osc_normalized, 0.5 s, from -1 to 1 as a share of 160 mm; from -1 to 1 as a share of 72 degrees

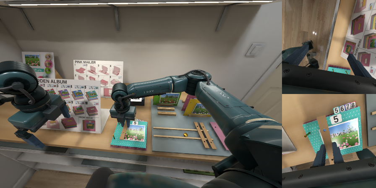R 416 -54 85, 0 -1 -100, -48 -88 1, 19. L 404 199 205, 7 13 -99, 90 -44 1, 108. Base. Camera 111 -29 511, 75 -27 -61, -34 -94 0

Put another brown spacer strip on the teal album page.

[0.000, 0.024, 0.003, 0.005, -0.001, 0.018, 0.99, -0.008, 0.163, 0.080, 0.000, 0.000, 0.000, -0.97, 0.000, 0.000, 0.000]
